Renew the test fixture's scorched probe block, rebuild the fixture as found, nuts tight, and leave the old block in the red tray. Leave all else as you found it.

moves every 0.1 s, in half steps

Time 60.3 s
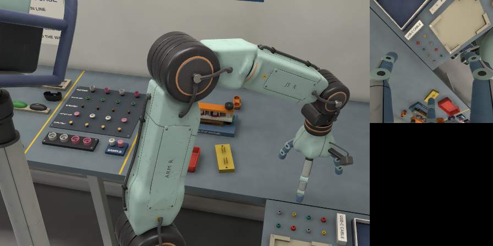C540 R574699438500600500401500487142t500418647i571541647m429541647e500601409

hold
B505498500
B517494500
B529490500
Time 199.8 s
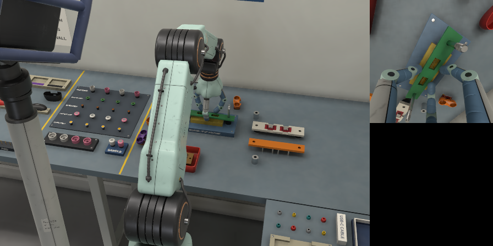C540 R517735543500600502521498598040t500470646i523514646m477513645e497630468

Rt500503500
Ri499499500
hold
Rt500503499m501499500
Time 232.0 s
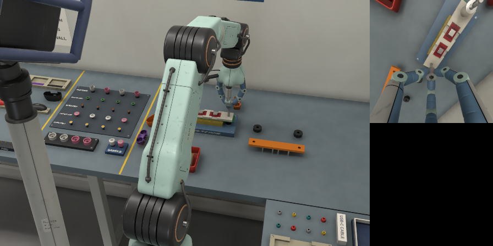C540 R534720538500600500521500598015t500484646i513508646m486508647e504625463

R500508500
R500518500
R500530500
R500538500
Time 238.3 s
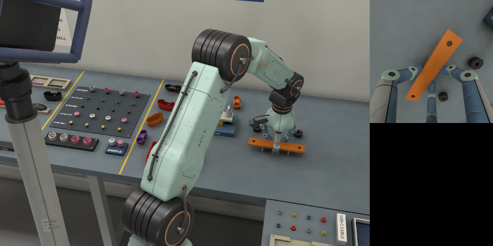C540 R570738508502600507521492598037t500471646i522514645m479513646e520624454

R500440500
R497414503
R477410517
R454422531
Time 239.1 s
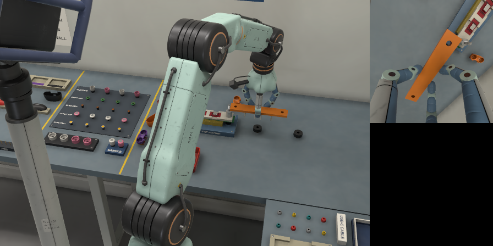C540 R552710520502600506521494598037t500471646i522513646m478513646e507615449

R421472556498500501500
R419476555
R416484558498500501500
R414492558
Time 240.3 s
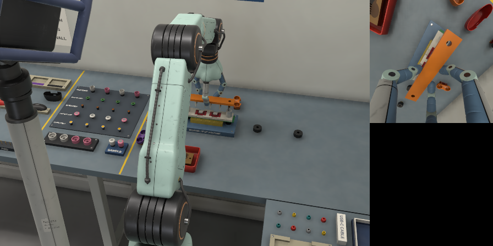C540 R516719544501600502521498598037t500470646i522513646m478513646e496625464

R500504500
hold
R500500500
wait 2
R501502498i500497500
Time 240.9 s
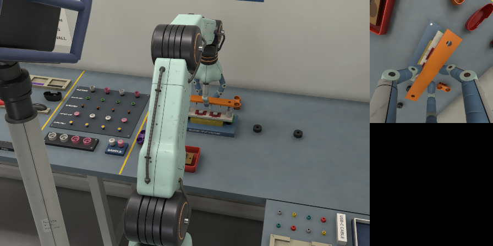C540 R516720544501600502521497598037t500470646i522513646m478513646e496625464

R501506498
R501506498500498500500
R502506501
hold
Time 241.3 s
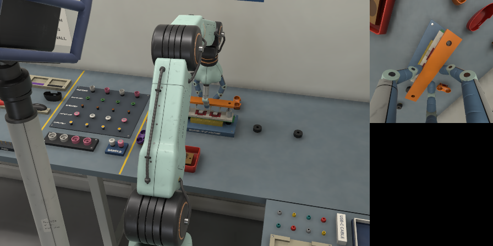C540 R516721543501600502520497598037t500470646i522513646m479513646e496625464

R499502502
R498500501
R496500499
hold
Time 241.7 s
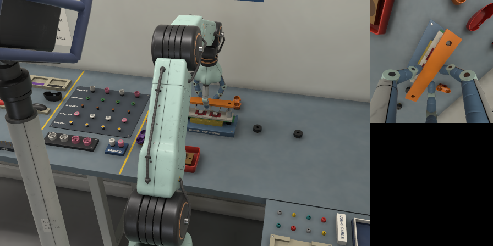C540 R516722544501600502520497598037t500470646i522513646m479513646e496625465

R501500498
R502502499
R502502499
R502500501
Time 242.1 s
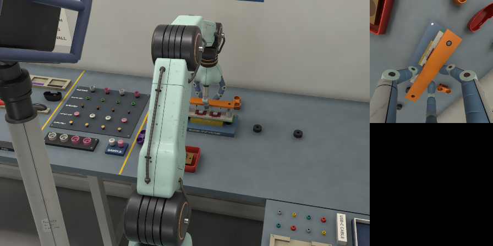C540 R516722543501600502520497598037t500470646i522513646m479513646e496625464

R501500502
R499502502
R498502499
hold
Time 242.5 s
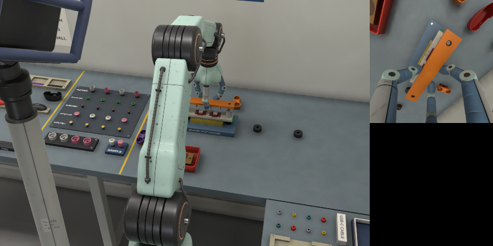C540 R516722544501600502520497598037t500470646i522513646m479513646e496625465

hold
R500500500
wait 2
R500506500
R500512500501500502500
R500514500
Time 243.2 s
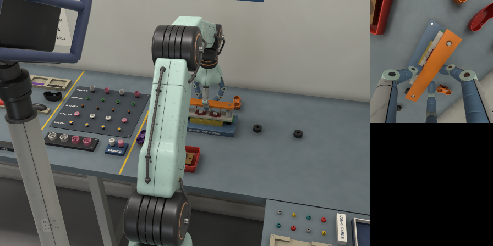C540 R516724544500600503520497598037t500470646i522513646m479513646e496626465

R502514499
hold
R502502501
hold
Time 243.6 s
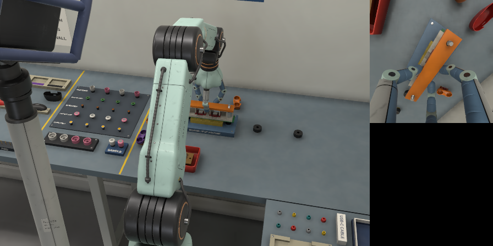C540 R516725544500600503520497598037t500470646i522513646m479512646e497626465

R499500502
R498500501
R496500499
R499500498
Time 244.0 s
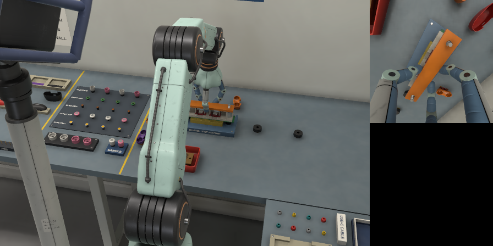C540 R516726544500600503520497598037t500470646i522513646m478512646e496626466

hold
R502500499
hold
R502502501
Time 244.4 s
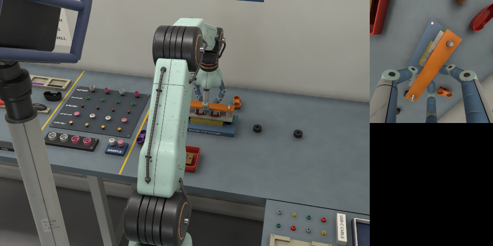C540 R516726543500600503520497598037t500470646i522513646m479512646e497626465

R500504500
R500506500
R500506500
R500504500
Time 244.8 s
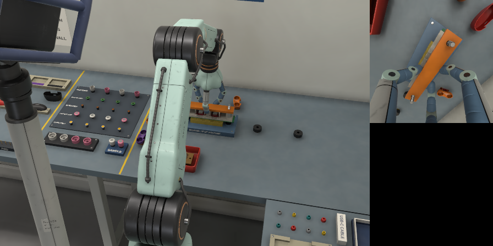C540 R516727543500600503520497598037t500470646i522513646m479512646e497627466

R500502500
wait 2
Rt500503499i500498499m500498499
Rt500500501i499500500m501500500
Rt500498500i502501500m498501500
Rt500496500i504502500m496502500
Rt500492499i509504500m490505500
Rt500494499i508504500m490505500
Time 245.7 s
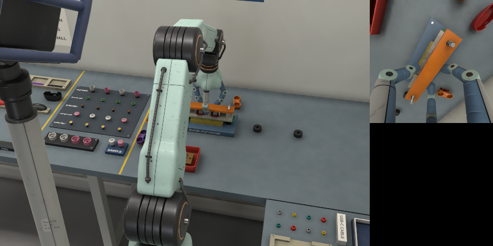C540 R516727543500600503520497598050t500464646i527516646m473516646e497627466

Rt500498500m494503501
hold
hold
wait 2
R500488500t500505500i496498500m505497499
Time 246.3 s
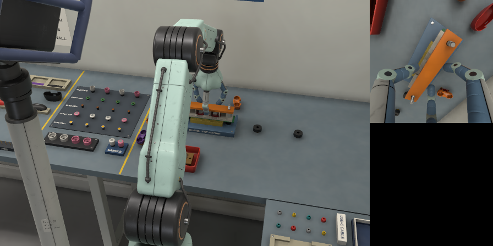C540 R516727543500600503520497598056t500464647i531518646m469518647e497627466

R500474500
R500456500t500505500m505497500
R504442499500498500500t500504500i497498500m503498500
R534438490500480500500t500501500i499499500m501499500
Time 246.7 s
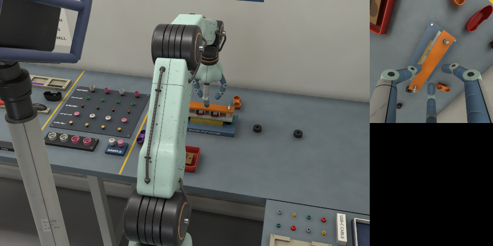C540 R517718543500600503520497598045t500470647i527516646m474515647e496624463

R567444481498460499500t500505499i495497499m506497498
R589470476498436499500t500501500i499500500m502499500
R600496473498416499500t500505499i495497499m506497499
R603520471498410499500t500499501i500500501m498501501
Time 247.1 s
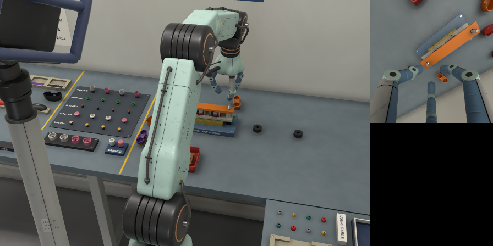C540 R535711538499600502474498597038t500473646i524514646m478513646e503623461

R600534473498408499500
R589552476499408498500
R576568479499412498500t500499500
R551572487499426498500
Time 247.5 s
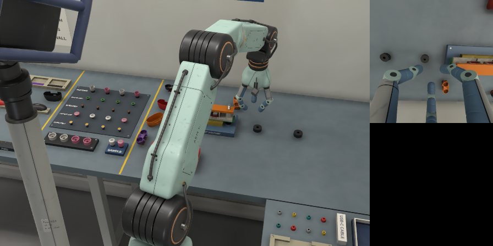C540 R555722533499600500418499558040t500472647i525514647m476514647e514629463

R524564494501448498500
R509548496501472498500
R502528499
R500514500
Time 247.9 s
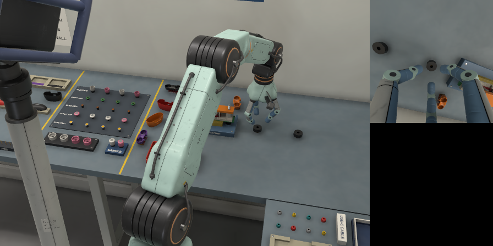C540 R558733532500600500407500536041t500471647i525514647m476514647e517634466

hold
R498502499
hold
R500500500
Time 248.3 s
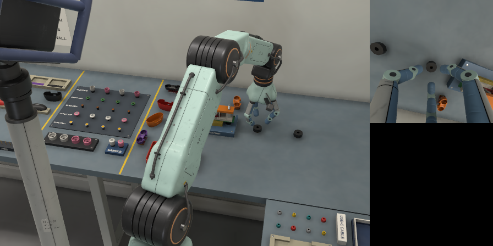C540 R558733532500600500407500536041t500471647i525514647m476514647e517634466

hold
R500502500
R500512500
R500522500
R500532500500498500500
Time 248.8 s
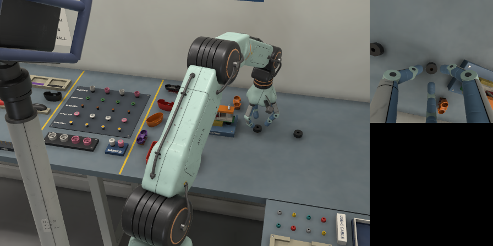C540 R558737532500600500407500536041t500471647i525514647m476514647e517635466

R501538498
R501532498
R500522500
R500512500
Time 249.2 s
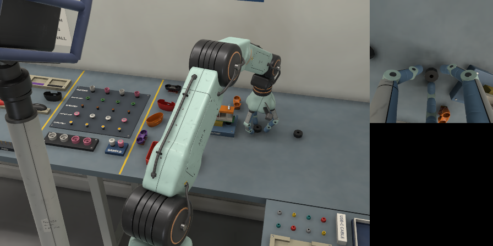C540 R558743532500600500406500535041t500471647i525514647m476514647e518638468

R500506500
hold
R500502500
hold
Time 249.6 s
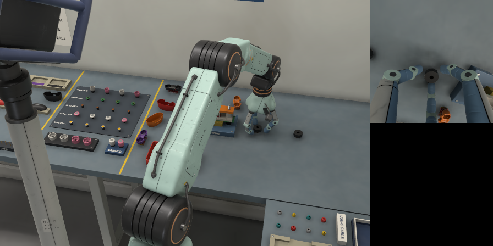C540 R558744532500600500406500535041t500471647i525514647m476514647e518638468

hold
Rt500505500i496497500m504498500
hold
Rt500505500i496497500m504497500
Rt500505500i495498500m504497500
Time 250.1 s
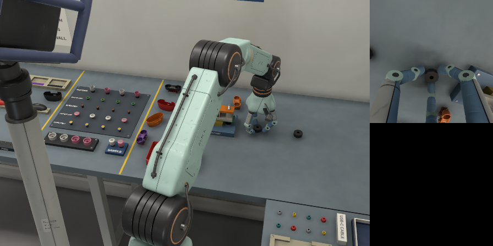C540 R558744532500600500406500535032t500476647i521512647m479512647e518638468

Rt500505500i495498500m504497500
Rt500505500i495498500m505498500
Rt500501499i499499499m502500499
Rt500504498i495497497m506497497
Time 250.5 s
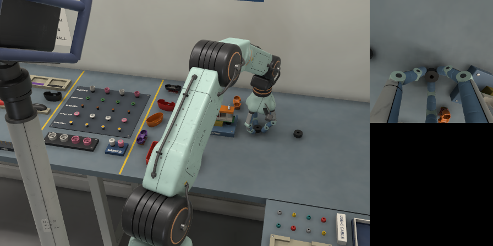C540 R558744532500600500406500535026t500480647i518511647m481511647e518638468

Rt500507496i491494495m509494495
Rt500507497i491495496
R500496500m508495496
R500486500
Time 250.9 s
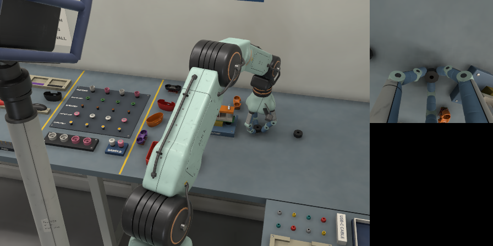C540 R558743532500600500406500535024t500480646i518510646m482510646e518638468

R500470500
R500438500
R496410501500498500500
R476404506500484500500
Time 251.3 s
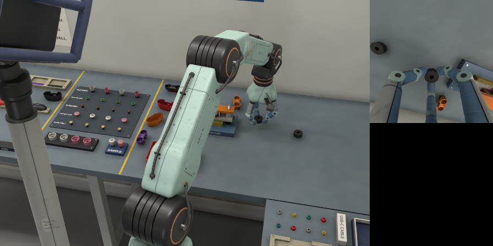C540 R558731532500600500406500535024t500480646i518510646m482510646e516633465

R451414512500464500500
R425436517498442499500
R408456521498428499500
R398472525500420500500
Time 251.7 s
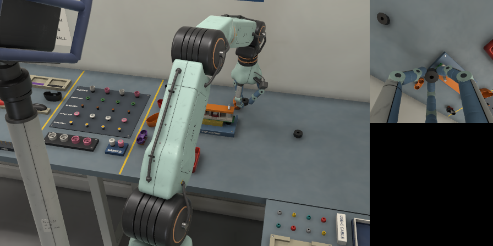C540 R543716535501600500400501495024t500480646i518510646m482510646e507625461

R396482524499420502500
R394490526499420502500
R392496525499418502500
R394502526500418500500
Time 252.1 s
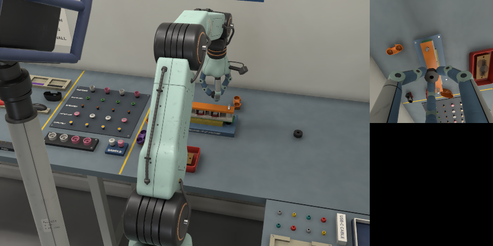C540 R519713541500600500422500437024t500480646i518510646m482510646e497622462

R398504525500424500500
R410508520499438502500
R434512514499456502500
R464518509500476500500
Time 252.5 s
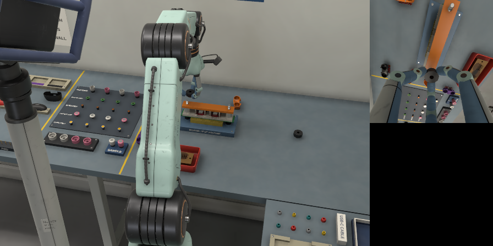C540 R500715545501600500460500408024t500480646i518510646m482510646e490624464

R489520503
R500514500501500502500
R502506501
hold
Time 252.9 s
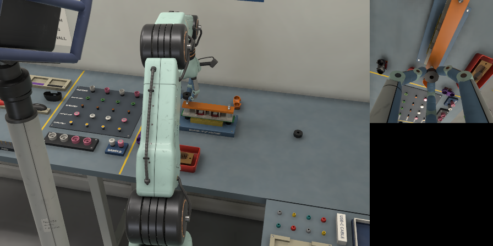C540 R498718545500600500463500407024t500480646i518510646m482510646e489624465

hold
R500500500i491496496m508496497
hold
hold
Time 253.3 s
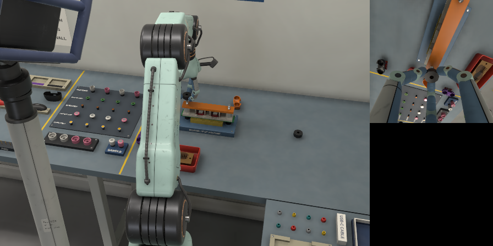C540 R498718545500600500463500407024t500481646i518510646m482510646e489624465

R500502500
R498506499
R498510499
R500510500
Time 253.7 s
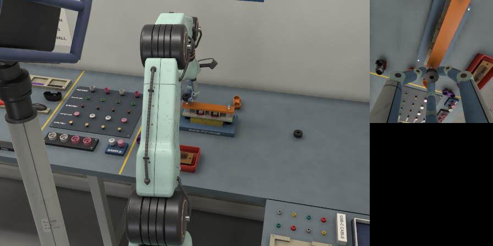C540 R498719545500600500463500407024t500481646i518510646m482510646e489625465

R500514500
R500516500
R500514500
R500508500
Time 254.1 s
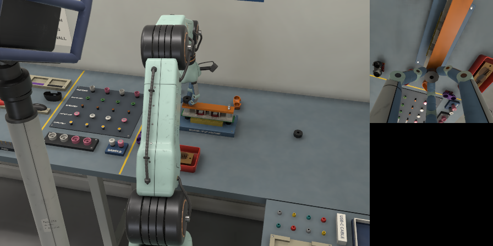C540 R498722545500600500463500407024t500481646i518510646m482510646e489626466

hold
hold
R498502499498550499500t500510496i486494493m513493493
R498502499498600499500t500514494i480490490m519490490
R498502499500616500500t500515493i479491489
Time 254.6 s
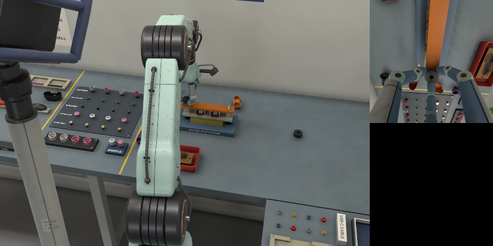C540 R498722545500600500432500427023t500481646i518510646m483510646e489626466

R498502499500616500500i479490489m519489490
R498502499500618500500i479491489m518490490
R498502499500618500500i480492490
R498502499500618500500t500514494m517491491
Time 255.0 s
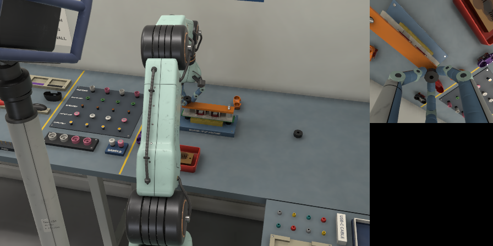C540 R498722545500600500400500507023t500481646i518509646m483509646e489626466

R498502499500618500500
R498502499500618500500t500513494i481493491
R498502499500620500500
R498502501500618500500i482493491m516491491
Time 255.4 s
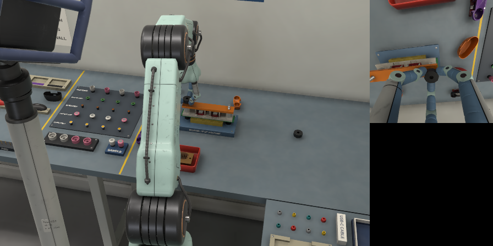C540 R498722545500600500444500583023t500481646i517510646m482509646e489626466

R498502501500616500500m516491492
R499502502500618500500i483493492m516492492
R499502502500618500500
R500502500500618500500m517492491
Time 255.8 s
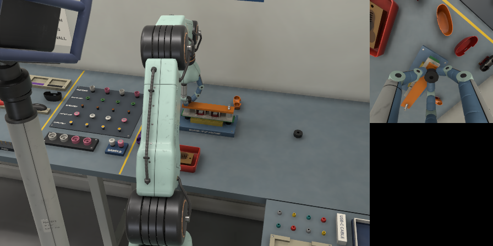C540 R498722545500600500529500596023t500481646i517510646m482509646e489626466

R500502500500618500500
R499500502500618500500
R499500502500618500500
R500502500501618498500
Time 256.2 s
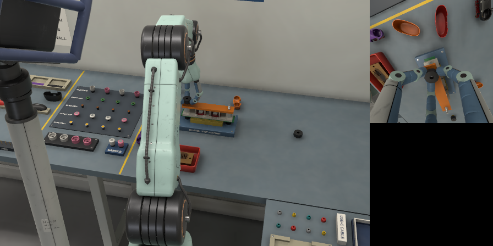C540 R498722545500600500593500538023t500481646i517510646m482510646e489626466

R500502500501620498500
R500500500500618500500
R500500500500618500500
R500500500501618498500
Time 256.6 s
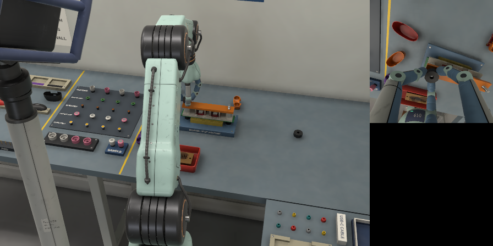C540 R498722545500600500587500450023t500481646i517510646m483510646e489626466

R500500500501616498500
R500500500500618500500t500511495m516491492
R501500498500608500500
R501500498500566500500
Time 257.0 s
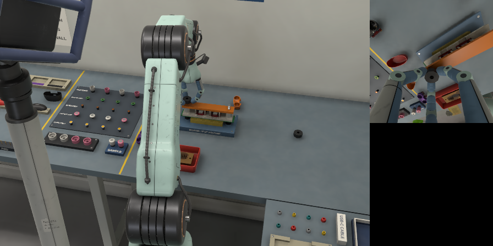C540 R498722545500600500518500402023t500481646i517510646m483510646e489626466

R498500499500524500500
hold
hold
R500500500500496500500t500508496i487495494m512494494
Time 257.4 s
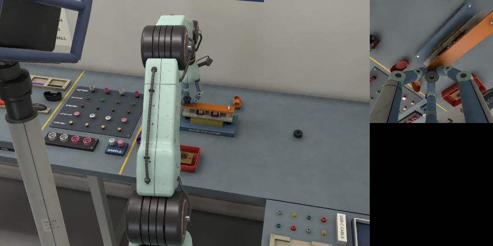C540 R498722545500600500507500400023t500481646i518510646m483510646e489626466

R501500498500492500500t500503499i495498498m504498498
R499500498500484500500t500499500i501500500m499500500
R498500499500470500500t500497500i503502500m498502500
R500502500500436500500t500496500i504502500m496503500
